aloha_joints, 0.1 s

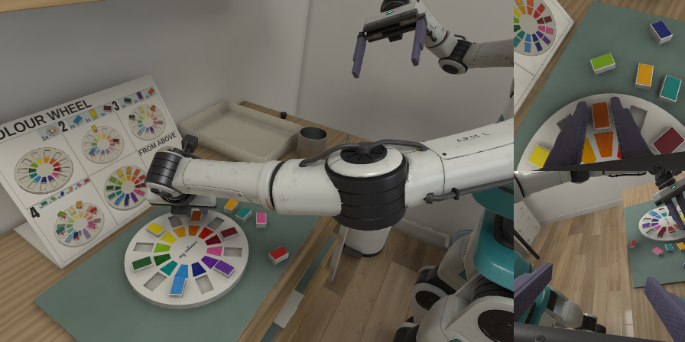R joints 61 36 -37 100 -63 89 -16, 400 -37 340, -27 81 -52, 90 2 -43, 128. L joints 72 49 -88 42 -53 61 -77, 625 394 54, 32 -48 -81, -83 -56 0, 33. Torso joints 392. Base. Camera 193 780 576, 46 -67 -58, -81 -59 4
[1.256, 0.854, -1.531, 0.732, -0.929, 1.072, -1.350, 0.26, 1.064, 0.622, -0.646, 1.745, -1.092, 1.553, -0.275, 1.00, 0.392, 0.000, 0.000, 0.000]

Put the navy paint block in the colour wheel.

[1.287, 0.905, -1.550, 0.863, -0.963, 1.029, -1.248, 0.25, 1.063, 0.622, -0.646, 1.744, -1.092, 1.554, -0.275, 1.00, 0.392, 0.000, 0.000, 0.000]
